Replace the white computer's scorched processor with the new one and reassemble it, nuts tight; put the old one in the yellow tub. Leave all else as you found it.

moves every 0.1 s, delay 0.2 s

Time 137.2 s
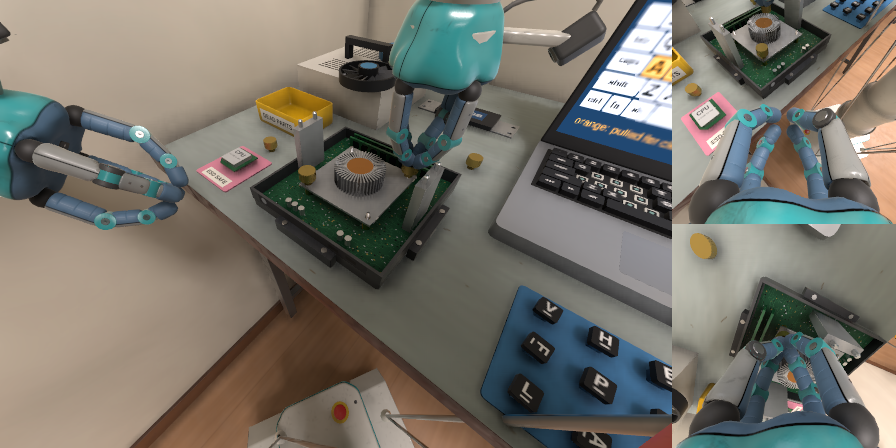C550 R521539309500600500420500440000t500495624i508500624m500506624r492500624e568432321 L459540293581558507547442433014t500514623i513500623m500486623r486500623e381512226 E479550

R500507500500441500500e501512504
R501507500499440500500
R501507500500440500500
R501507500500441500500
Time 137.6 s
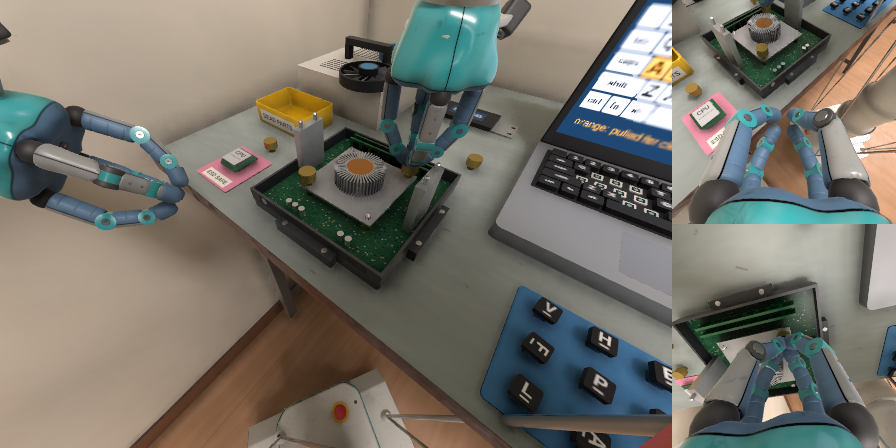C550 R521539309500600500495500400000t500495624i508500624m500506624r492500624e568432321 L459541293581558507547442433014t500514623i513500623m500486623r486500623e381512226 E479550

R501507500500441500500e493502501
R500507500500441500500e492501501
R500507500500440499500e493502501
R500506500499444500500e495504501
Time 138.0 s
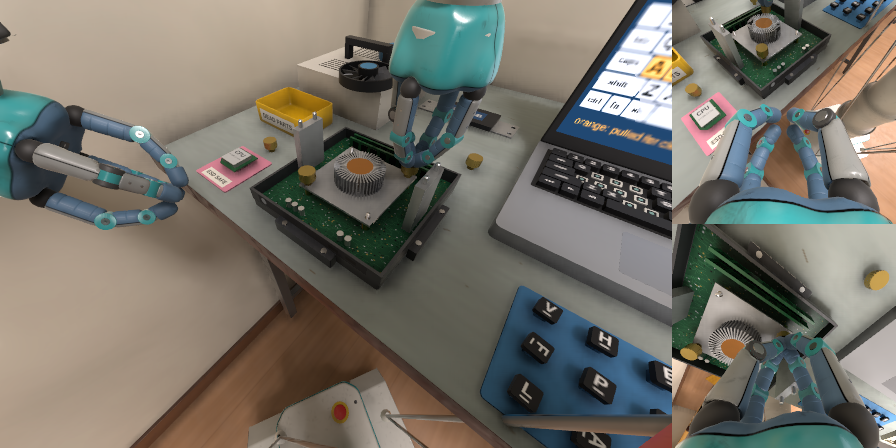C550 R521539309500600501573501432000t500495624i508500624m500506624r492500624e568432321 L459540293581558507547442433014t500514623i513500623m500486623r486500623e381512226 E479550

R500502500499465500500e497500500
R500498500500490500500
R500498500500519500500
R501498499500542500500
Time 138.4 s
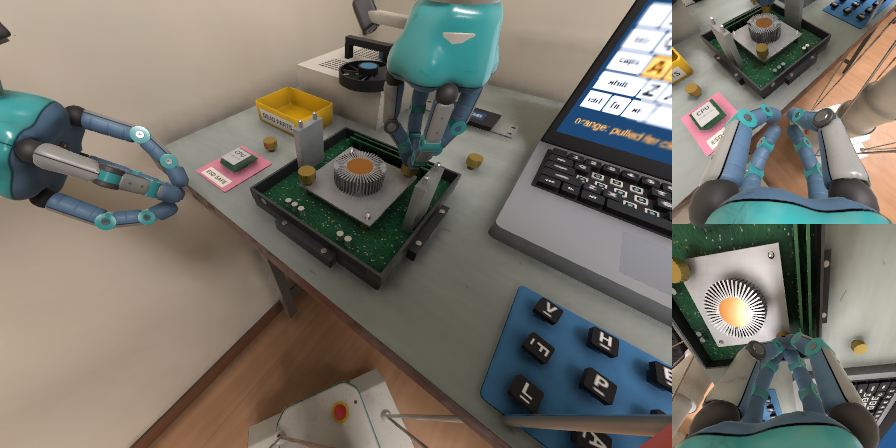C550 R521539309500600500600500498000t500495624i508500624m500506624r492500624e566430320 L459540293581558507547442433014t500514623i513500623m500486623r486500623e381511226 E479550

R501498499500551500500e501500500
R500498499500549500500
R500499499500531500500
R500499500500512500500
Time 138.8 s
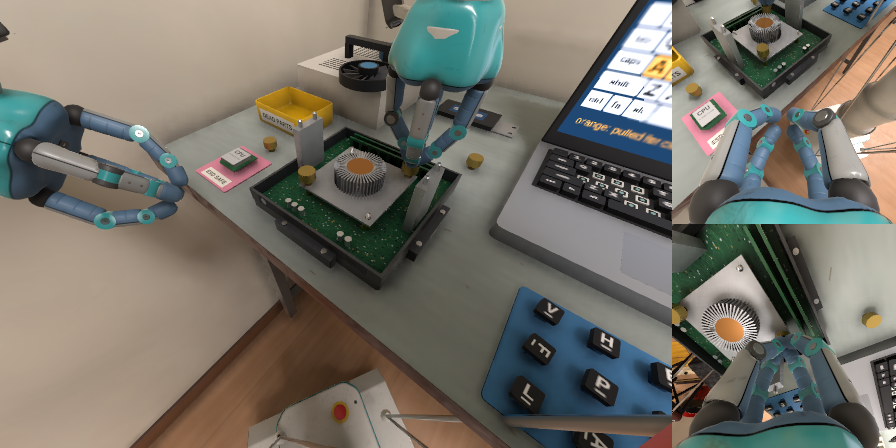C550 R521538308500600500582500442000t500495624i508500624m500506624r492500624e567430320 L459540293581558507547442433014t500514623i513500623m500486623r486500623e381511226 E479550

hold
R500499499
hold
Rt500501498i497500497m500497498r504500497
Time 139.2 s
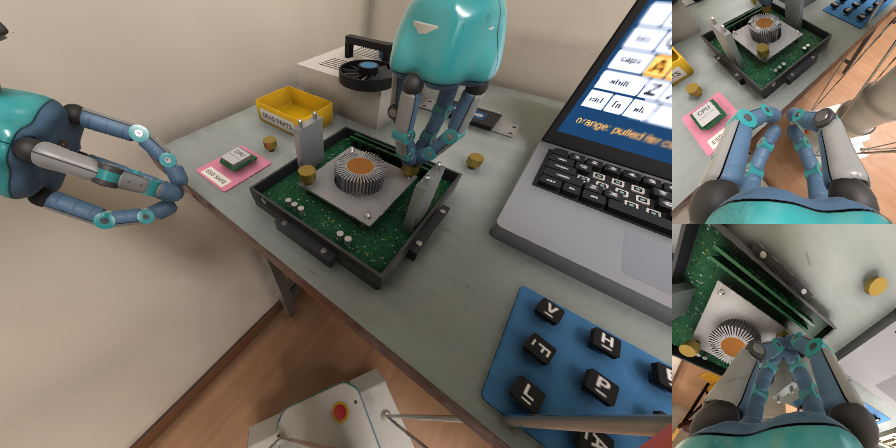C550 R521538309500600500569500428000t500495624i508500624m500506624r492500624e567430320 L459540293581558507547442433014t500514623i513500623m500486623r486500623e381511226 E479550

Rt500491499i506500499m500507499r494500499
Rt500485499i512500499m500513499r488500499
Rm500513500
hold
hold
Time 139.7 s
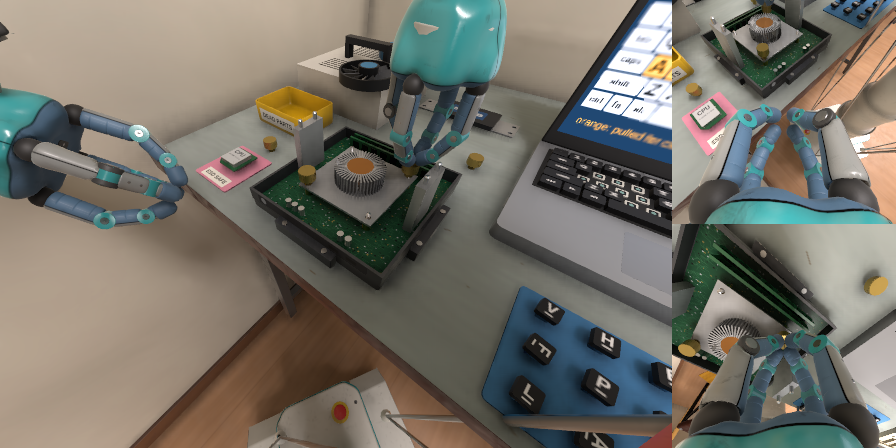C550 R521539308500600500569500428009t500488623i513500623m500511623r488500623e567430320 L459540293581558507547442433014t500514623i513500623m500486623r486500623e381511226 E479550

hold
hold
R501503499
R501508499
